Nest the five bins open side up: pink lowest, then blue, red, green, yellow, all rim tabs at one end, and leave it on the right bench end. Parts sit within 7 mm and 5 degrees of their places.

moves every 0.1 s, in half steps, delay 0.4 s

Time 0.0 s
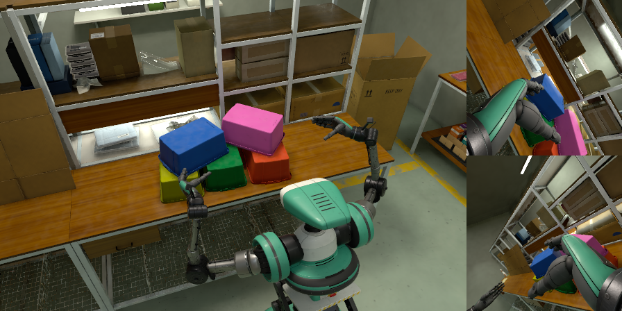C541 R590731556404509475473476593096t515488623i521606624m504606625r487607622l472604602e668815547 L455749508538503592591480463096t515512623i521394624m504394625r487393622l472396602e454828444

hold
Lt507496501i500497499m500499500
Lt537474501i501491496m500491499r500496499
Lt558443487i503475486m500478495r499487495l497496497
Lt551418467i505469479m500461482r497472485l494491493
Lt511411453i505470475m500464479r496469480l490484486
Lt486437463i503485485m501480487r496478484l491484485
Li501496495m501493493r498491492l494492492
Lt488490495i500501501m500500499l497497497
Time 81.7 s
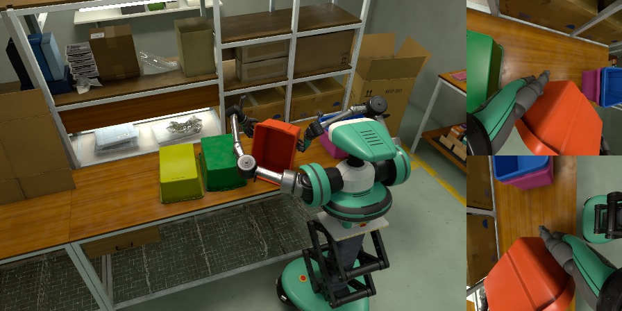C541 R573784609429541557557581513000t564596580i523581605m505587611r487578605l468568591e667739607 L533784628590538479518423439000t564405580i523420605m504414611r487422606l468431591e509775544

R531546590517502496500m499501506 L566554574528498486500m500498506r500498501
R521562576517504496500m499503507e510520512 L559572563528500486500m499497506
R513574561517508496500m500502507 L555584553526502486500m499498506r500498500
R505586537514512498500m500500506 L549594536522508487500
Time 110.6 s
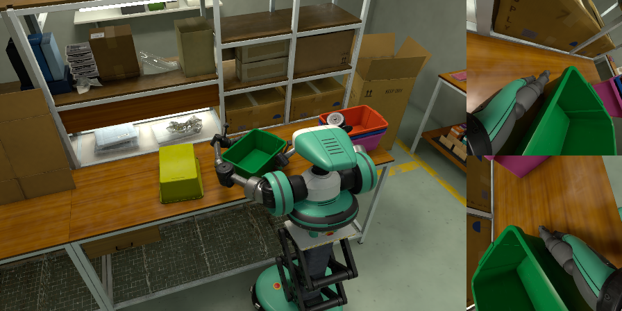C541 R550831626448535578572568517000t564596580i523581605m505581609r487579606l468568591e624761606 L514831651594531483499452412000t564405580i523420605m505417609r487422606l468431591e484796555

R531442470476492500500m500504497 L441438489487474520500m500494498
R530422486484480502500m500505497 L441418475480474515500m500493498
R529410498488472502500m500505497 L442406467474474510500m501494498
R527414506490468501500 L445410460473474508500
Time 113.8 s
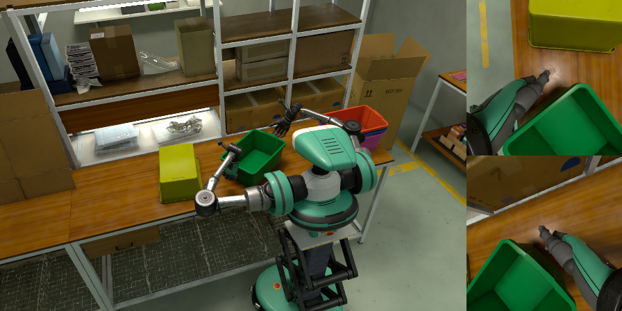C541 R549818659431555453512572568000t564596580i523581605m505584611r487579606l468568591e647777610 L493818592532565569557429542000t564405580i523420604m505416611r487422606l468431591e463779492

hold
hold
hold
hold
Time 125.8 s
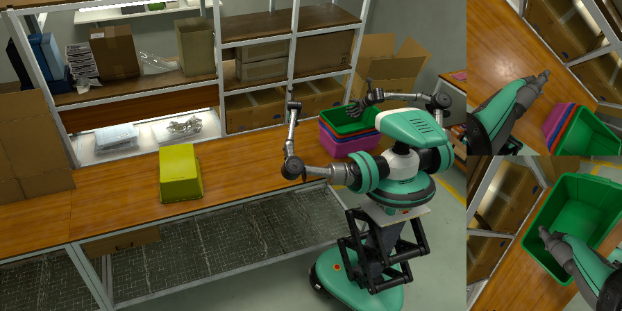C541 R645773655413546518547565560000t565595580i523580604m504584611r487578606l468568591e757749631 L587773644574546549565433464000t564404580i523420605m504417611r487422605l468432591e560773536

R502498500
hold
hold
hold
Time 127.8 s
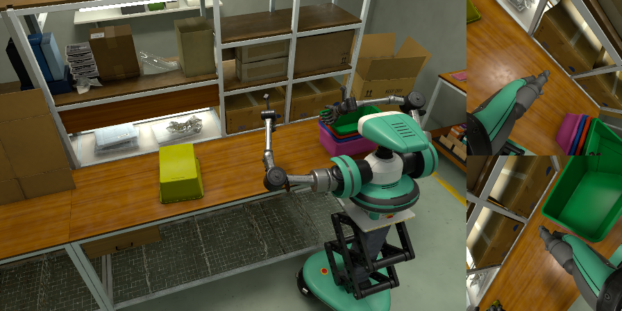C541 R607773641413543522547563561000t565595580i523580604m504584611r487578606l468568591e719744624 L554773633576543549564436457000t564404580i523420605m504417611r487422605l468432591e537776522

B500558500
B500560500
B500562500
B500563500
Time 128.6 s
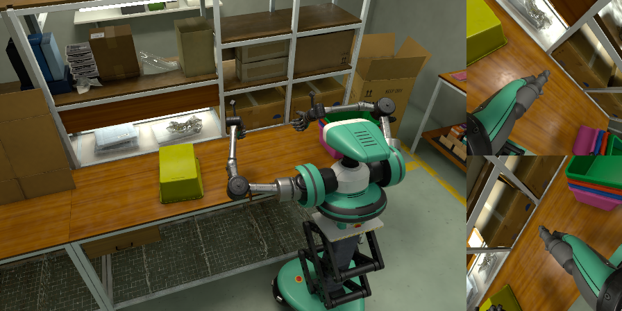C541 R565773628413544522547563561000t565595580i523580604m504584611r487578606l468568591e676744610 L512773620576543549564436457000t564404580i523420605m504417611r487422605l468432591e494776509

B500566500
B500565500
B500564500
B500563500
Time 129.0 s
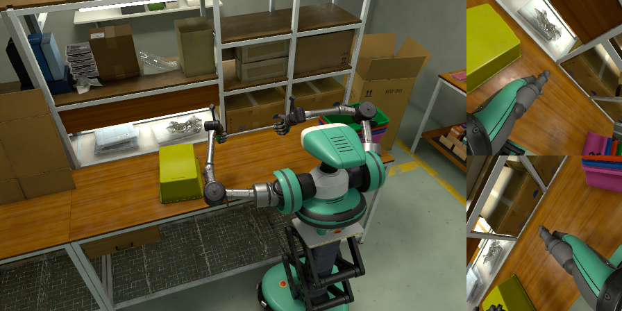C541 R543773621413544522547563561000t565595580i523580604m504584611r487578606l468568591e651744603 L490773613576543549563436457000t564404580i523420605m504417611r487422605l468432591e469776501

B500562500
B500560500
B501558500
B501556499
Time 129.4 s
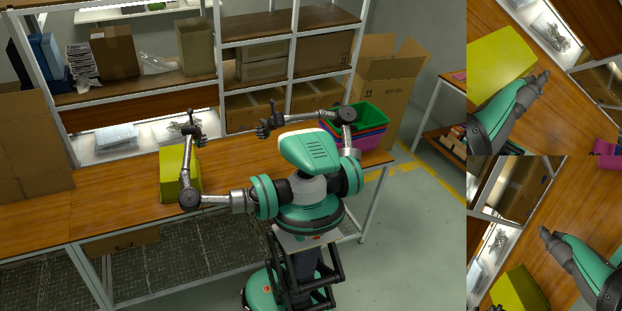C541 R514773613413544522547563561000t565595580i523580604m504584611r487578606l468568591e626744595 L461773605576543549563436457000t564404580i523420605m504417611r487422605l468432591e443776494

B500554499
B499551500
B500548500
B500544500
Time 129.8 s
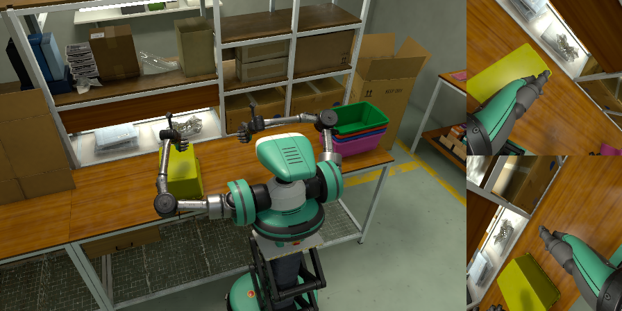C541 R493773606413544522547563561000t565595580i523580604m504584611r487578606l468568591e602744588 L440773598576543549563436457000t564404580i523420605m504417611r487422605l468432591e419776486

B500541500
B500537500
B500534500
L502498500 B500530500
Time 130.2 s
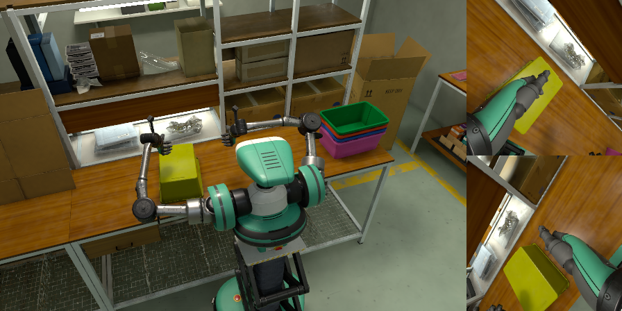C541 R470773599413544522547563561000t565595580i523580604m504584611r487578606l468568591e582744582 L417773591576543549563436456000t564404580i523420605m504417611r487422605l468432591e399776480

B500526500
B500521500
B500517500
B500512500
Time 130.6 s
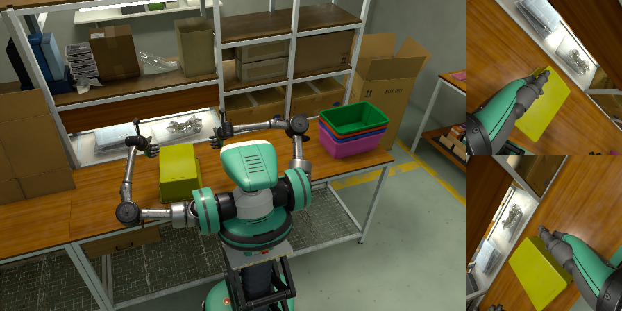C541 R455773595413544522547563561000t565595580i523580604m504584611r487578606l468568591e567744577 L402773587576543548563436456000t564404580i523420605m504417611r487422605l468432591e384776476

B500508500
hold
hold
hold
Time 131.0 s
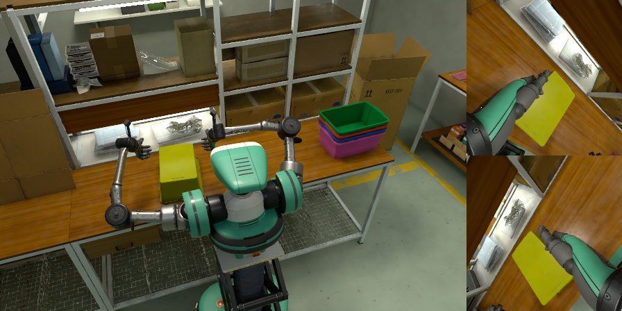C541 R446773592413544522547563561000t565595580i523580604m504584611r487578606l468568591e558744574 L393773584576542549563436456000t564404580i523420605m504417611r487422605l468432591e375775473

hold
hold
hold
R500520498 L500520498
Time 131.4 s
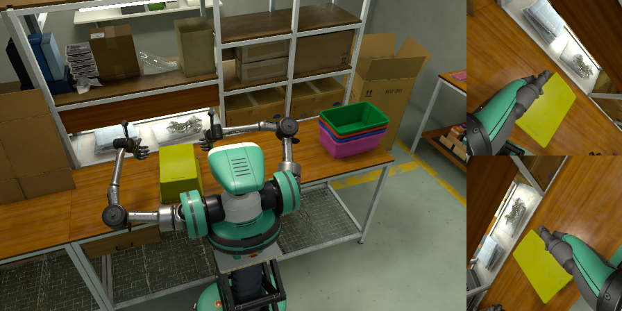C541 R444773592413544522547563561000t565595580i523580604m504584611r487578606l468568591e556744574 L391773584576542549563436456000t564404580i523420605m504417611r487422605l468432591e374775473

R500544498 L501544496
R500572498 L501570496
R498586498500498500500 L499586494500498500500
R498594498 L499596494
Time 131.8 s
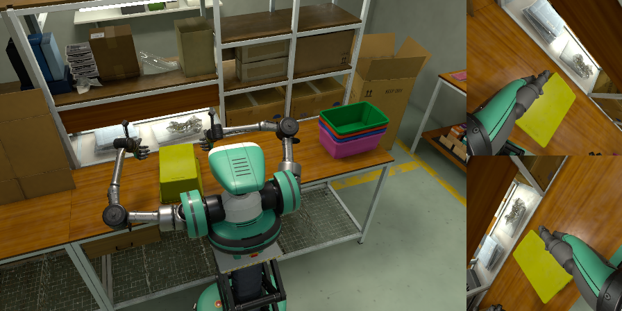C541 R444773592413544522547563561000t565595580i523580604m504584611r487578606l468568591e556744574 L391773584576543549563436456000t564404580i523420605m504417611r487422605l468432591e374775473

R501594496500498500500 L499596494
R503592496500498502500e496532514 L499590496500500498500
R502588498e500532514 L499586496500502498500
R502584498499498504500e496536514 L500584498500502498500
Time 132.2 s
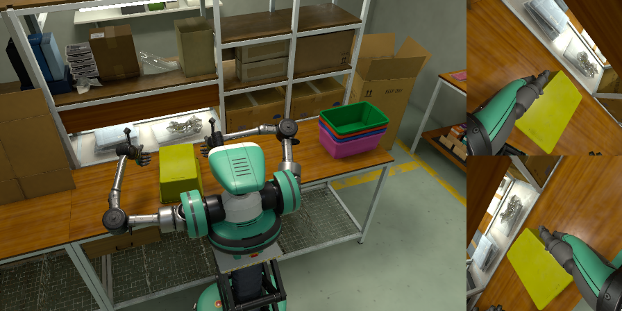C541 R444786591413544522547563562000t565595580i523580604m504584611r487578606l468568591e556749576 L391786583576543549564436457000t564404580i523420605m504417611r487422605l468432591e374778468

R502584498e496540514 L500584498500502498500e501504496
R502584500498498502500e496540512 L500584498501502496500e500510498
R502582500498496502500e496542512 L498582498
R502574500e493538509 L498574498500502498500
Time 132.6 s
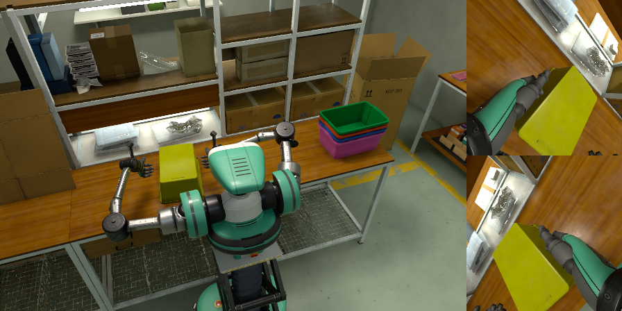C541 R444802591412543521546564562000t565595580i523580604m504584611r487578606l468568591e555756579 L391802582577542549563436457000t564404580i523420605m504417611r487422605l468432591e375780463

R502556498500498502500 L498556498500502498500
R502530498 L500532498
hold
R502502500
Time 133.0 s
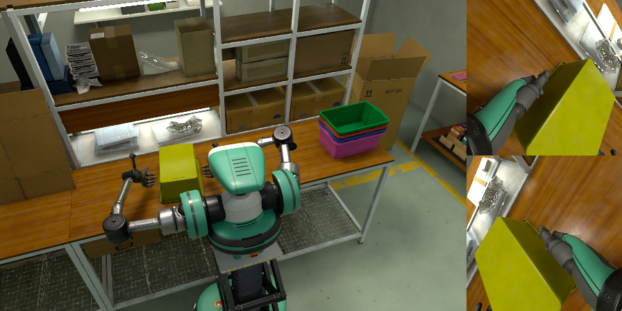C541 R445822591411541518543565562000t565595580i523580604m504584611r487578606l468568591e554764582 L391822582578540548561434455000t564404580i523420605m504417611r487422605l468432591e375782462

hold
R498500500 L502498500
R482498495 L516498502
R469498493 L530498504
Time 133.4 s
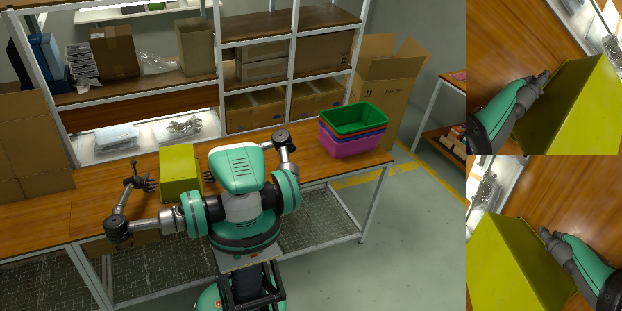C541 R445830591410540518542566563000t565595580i523580604m504584611r487578606l468568591e554769583 L391830582579539547560434454000t564404580i523420605m504417611r487422605l468432591e375782463

R465496493 L540496506
R475488494498500502500 L542490506498500500500
R510466501492500501500 L551466508496502497500
R540438506484498502500 L569442510497504493500
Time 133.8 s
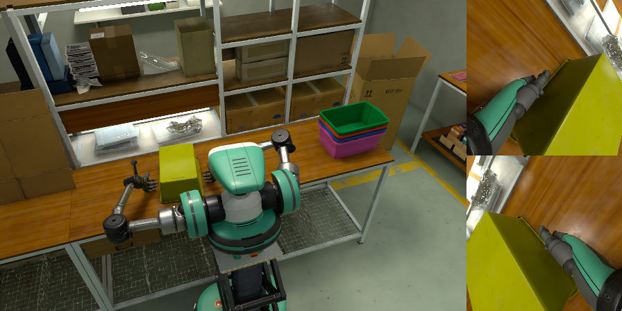C541 R444830590410540518542566563000t565595580i523580604m504584611r487578606l468568591e552769583 L392830582579539547560434454000t564404580i523420605m504416611r487422605l468432591e375782463

R559418511479496503500m501497502e589460487 L583422512496506489500r500501501
R567412512479494505500m501496502r500497501e598462480 L589416511494508489500m501506501
R569408514479494505500m501495502 L591412512494506489500
R569410514481494505500r499496501 L591414512494504489500m501508501
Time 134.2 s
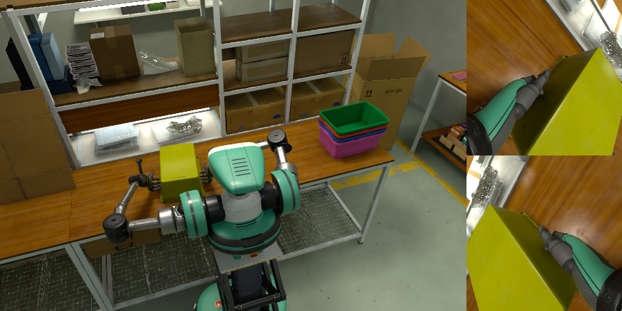C541 R440829590411541518543566562000t565595580i523580604m504586610r487580605l468568591e550768583 L397828583579540547560434455000t564404580i523420605m504413610r487421605l468432591e375782464

R566408516491490507500m500493501 L591410512494498489500
R567410514499484508500m500493501 L592410506491494491500m501509501e496474552
R567410514508478511500m500493501 L595408502489488490500m501509501r500501502
R566410516514476512500m500492501 L595408498489482492500m500509501
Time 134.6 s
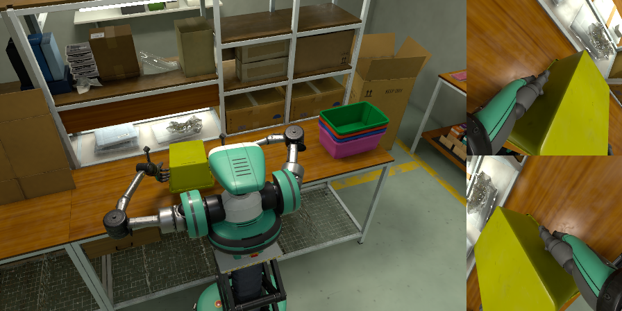C541 R456812593411544510542575551000t565595580i523580604m505588611r487580606l468568591e570761579 L413811585582538543556429457000t564404580i523420605m504412610r487421605l468432591e374781469

R566412516518474515500 L597412498489478492500m500509501
R564414518518472515500m501492501 L597412498489478490500m500509500
R564426520514470514500m501492501r501501501 L599422499487476490500
R563440526509468509500m501491501 L602436497488472488500e531438579
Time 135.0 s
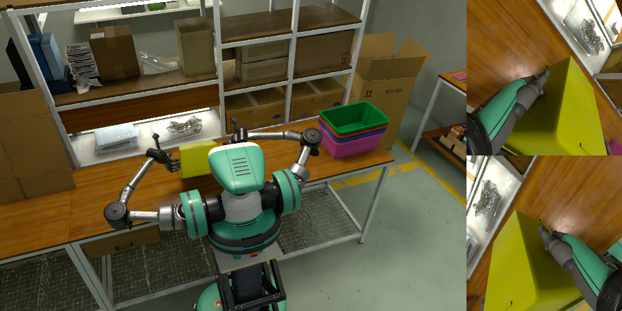C541 R469796596410543501538577551000t565595580i523580604m505587611r486577605l468568591e588760571 L427796586582538544554425463000t564404580i523420605m505413611r487422605l468432591e373777478

R556464531497466504500r500502502 L602462495490468488500r500500502
R548484531488464496500 L600484493490464488500m499507500r500499502
R540500530485462492500r500502501 L596500492490464488500
R534502529485462490500m500493501e474492522 L594502496492464487500
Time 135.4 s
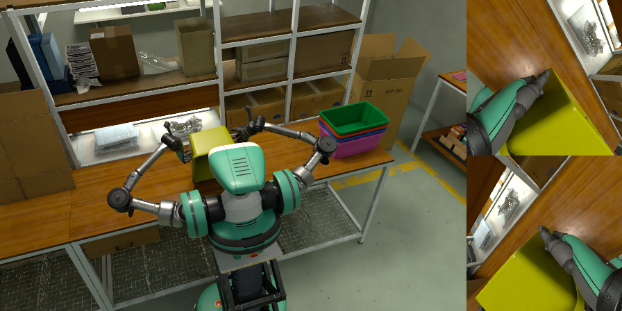C541 R484779600408538490522572565000t565595580i523580604m505586611r486576605l468568591e602765562 L443779585575539553556420479000t564404580i523420605m505416611r487422606l468432591e376768493

R533504525485462490500 L596502496494464487500m500506501r500500501
R531502523486464488500 L596502496494462487500m500505502
R530506519486464486500 L597502498494462485500m500504502r500502500e578448562
R528506516488464486500m499495503r500499500 L593502500494464485500r500503499
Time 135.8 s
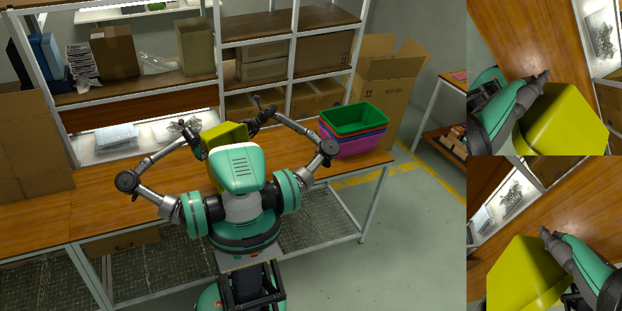C541 R498773607413539469509574567000t565595580i523580604m505584611r487578606l468568591e603767561 L461773583564541565554416500000t564404580i523420605m505417611r487422606l468432591e383757506

R521504509490468488500 L582500504498470486500m500503503r500504499
R514502504491474491500m499495503r500498500 L566500506500476488500
R503500494495482495500m500495503 L540500506501484490500m500503503r500504500
Rr500498499 L519498509m500502504
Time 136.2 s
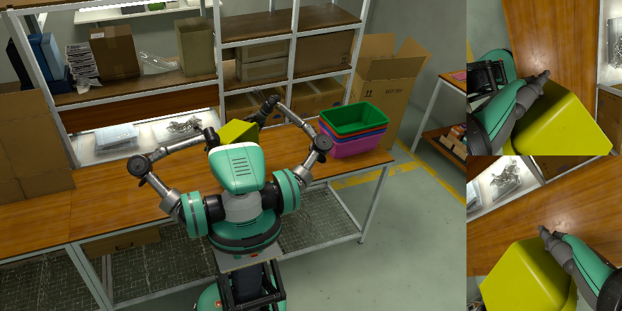C541 R509774614430543443500580560000t565595580i523580604m505583610r487580606l468568591e596765567 L480774581547543577544413522000t564404580i523420605m505418610r487419607l468432591e396747519

hold
Rm501495503
Rr499499500 Lm501503503r501504500
R490500486 Lm501503503r501505499
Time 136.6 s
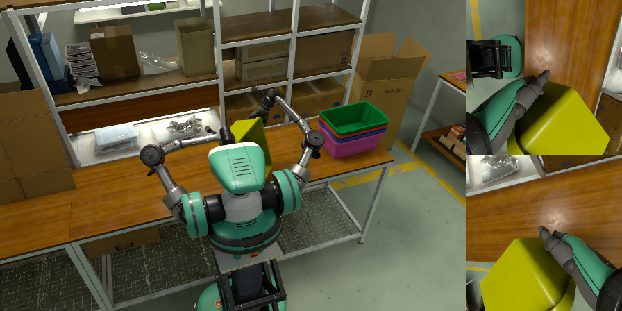C541 R514775618444546431497582557000t565595580i523580604m504584610r487579606l468568591e588763572 L491775581536544582536412531000t564404580i523420605m504417610r487420606l468432591e408741526

Rm500494503
hold
hold
Lr499504500
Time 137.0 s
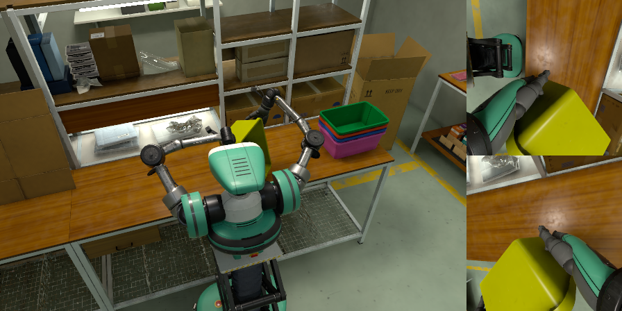C541 R514775617445546430497582557000t565595580i523580604m505585610r487578605l468568591e588763572 L492775580536544582534412532000t564404580i523420605m505416611r487420606l468432591e408741526

Rm501493503r501500500
R488508486495498503500m501492503 L502504514506498501500m500504502
R481524491495498507500 L497520518507498507500r500503501
R470544498496498514500m500491502 L486540524508498515500
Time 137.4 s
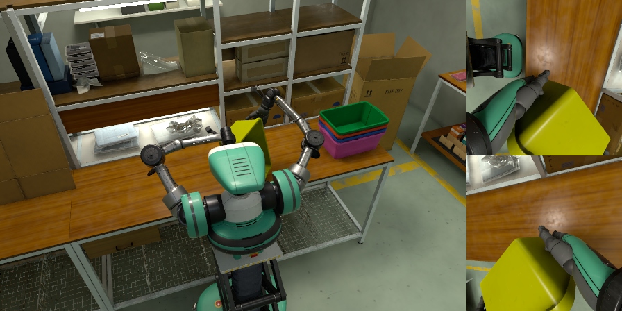C541 R514775618445546430497582557000t565595580i523580604m504586611r486578605l468568591e588763572 L492775580536544582534412532000t564404580i523420605m505415611r487422605l468432591e408741526

R452560507497496522500m500490501 L473558534511496524500m500505502
R435560517500496526500e488530514 L451558545512496526500
R416542524506496529500m500489501 L429540554513496520500
R403526528510498530500m499492502 L414524560512498516500r500501502
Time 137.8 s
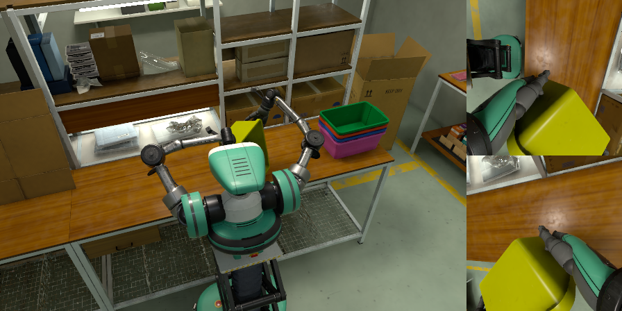C541 R514777618445546430496582557000t565595580i523580604m505587612r487578605l468568591e588764572 L491777581535544583537413531000t564404580i523420605m505415611r487422605l468432591e408741526

R394526531510498530500m499497504 L408522563512498514500r500500502e457520477
R396536531510498530500 L410530563510498512500m500501503r500499502e461522478
R401548530512498530500m499503507 L416540560510496512500r500499502
R409562525512498530500m500505508 L427554554512494512500m500501502r500499502
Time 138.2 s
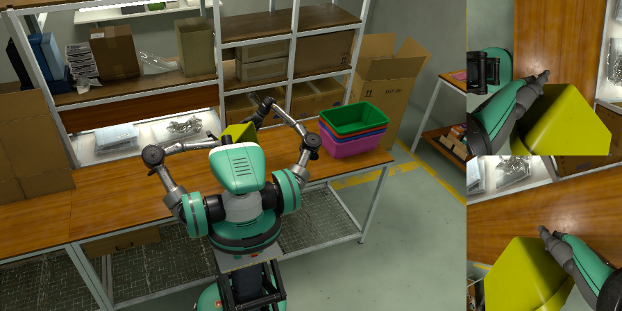C541 R504787624440539431482578560000t565595580i523580604m506580608r487578605l468568591e585769575 L481787587526545585551419528000t564404580i523420605m505418611r487424605l468432591e406743527

R421576517514496528500m500505508 L445566544514492514500m500503501r499499502
R434590506514494526500m500503506 L465580531512490514500
R450602495511492520500 L485592516512488512500m500507500
R464606485506490511500m500495503 L503598505510484512500m500508500e535528552
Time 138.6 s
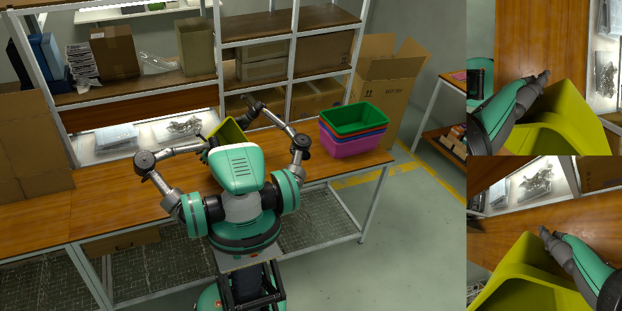C541 R487791632434534433469568566000t565595580i523580604m505577607r487578605l468568591e575775580 L464792596522544587558422524000t564404580i523420605m505417611r487423605l468432591e397748522

R475606476503486505500i500500501m500492502 L517598494511484510500m501509499e548532560
R480594473502486502500m501491502e480528497 L524588491509484509500m501509499e552532558
R484580471500486502500i499499501m501489501e478534499 L522574491509488507500m501510500r501501500
R485554476m501489501 L514548498507492505500
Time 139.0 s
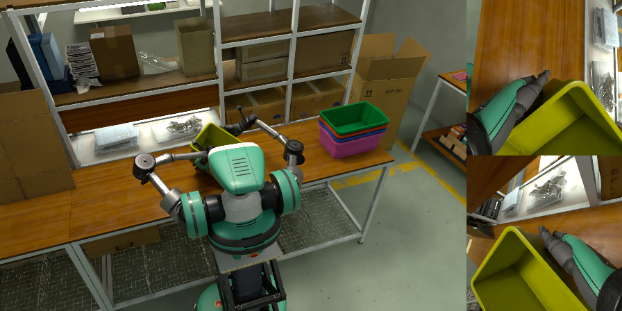C541 R473810638429530436456553573000t565595580i523580604m504591613r487578605l468568591e568787582 L453809602511541591565428524000t564404580i523420605m504412612r486421606l468432591e397754525

R489530478498492500500m500488500 L509522505m500509501
R489512480m499488499 Lm500508502
Rm499488498 Lm499506503r500500499
Rm499488498
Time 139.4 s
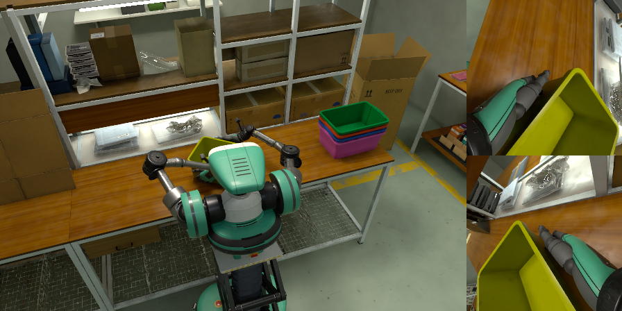C541 R471828637433531433451549572000t565595580i524581605m505591614r487578605l468568591e564795582 L455828598498538592568433530000t564404580i523419605m505414610r486421607l468432591e406760536

Ri501500500 Lm499504504
hold
Rm500491501 Lm499502505
hold
